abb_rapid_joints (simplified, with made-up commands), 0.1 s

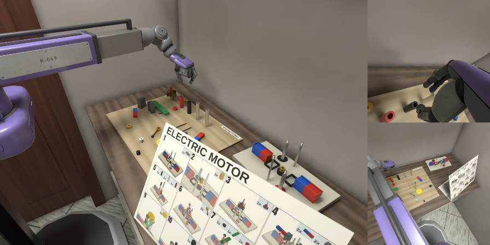R joints -12 88 159 -34 -70 66, 766 62 175, 2 -1 -100, 68 -73 2, 34, tips 15 23 122, 24 72 123, 6 72 123, -9 31 78, -18 32 70. Torso joints 696. Base. Camera 285 -751 584, 41 72 -57, 86 -51 -3
MoveAbsJ [-12.1,88.1,159.1,-33.9,-69.6,66.0], v10, fine, tool0;
g_MoveTo 33.7;
Set_thumb [15.3,23.3,122.0];
Set_index [23.9,72.0,123.1];
Set_middle [6.0,72.0,122.5];
Set_ring [-9.0,31.4,78.4];
Set_little [-18.2,32.0,70.1];
Set_torso [695.8];
Set_base [0.0,0.0,0.0];

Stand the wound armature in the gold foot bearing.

MoveAbsJ [-17.3,88.2,172.1,-34.8,-73.0,70.4], v600, fine, tool0;
g_MoveTo 33.9;
Set_thumb [15.5,23.2,122.0];
Set_index [23.8,71.9,123.1];
Set_middle [6.0,72.1,122.5];
Set_ring [-9.2,31.4,77.6];
Set_little [-17.5,32.3,70.1];
Set_base [0.1,-0.1,0.0];
